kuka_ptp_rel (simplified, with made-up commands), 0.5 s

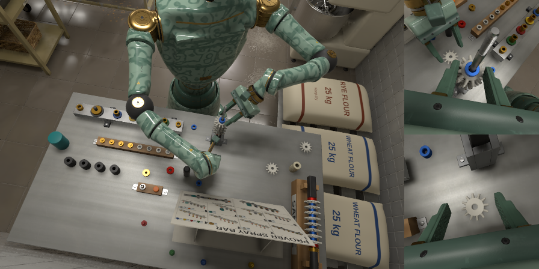R joints 91 19 -89 58 -108 116 -151, 537 -108 63, -44 23 -87, 48 88 -1, 70. L joints 92 35 -75 116 -110 67 -20, 462 -22 209, 11 -70 -70, -99 -15 -1, 38. Torso joints 256. Base. Camera 850 -275 1029, -38 17 -91, 27 96 6

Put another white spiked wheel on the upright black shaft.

R: PTP_REL {A1 -2.68, A2 -0.30, A3 0.31, A4 -1.06, A5 -0.10, A6 -2.88, A7 1.37}
L: PTP_REL {A1 0.31, A2 6.87, A3 2.43, A4 3.35, A5 4.67, A6 1.55, A7 -4.24}
